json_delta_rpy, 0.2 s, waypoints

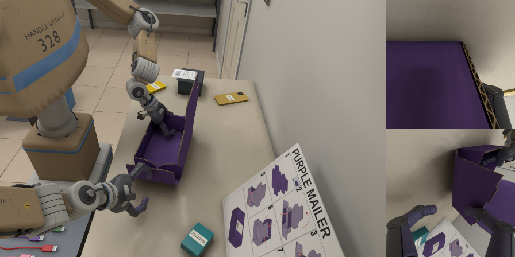R 354 -245 83, 50 62 -61, 10 66 75, 49, tips 0 -33 131, 0 32 132. L 403 87 2, 57 4 -82, 4 100 8, 6, tips 0 14 130, 0 -8 127. Base. Camera 450 -689 702, 2 75 -66, 100 2 6

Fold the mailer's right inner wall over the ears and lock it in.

{"right": {"position": {"x": 3.5, "y": 23.7, "z": -9.4}, "rotation": {"roll": -0.5, "pitch": 0.1, "yaw": -0.3}, "thumb": {"thumb_x": 0.0, "thumb_y": 0.2, "thumb_z": -0.2}, "index": {"index_x": 0.0, "index_y": 0.6, "index_z": -0.4}}, "left": {"position": {"x": -0.8, "y": -0.6, "z": -2.5}, "rotation": {"roll": -0.4, "pitch": 0.0, "yaw": -0.1}, "grip": 0.00, "thumb": {"thumb_x": 0.0, "thumb_y": -5.3, "thumb_z": -3.0}, "index": {"index_x": 0.0, "index_y": 2.4, "index_z": -0.3}}}
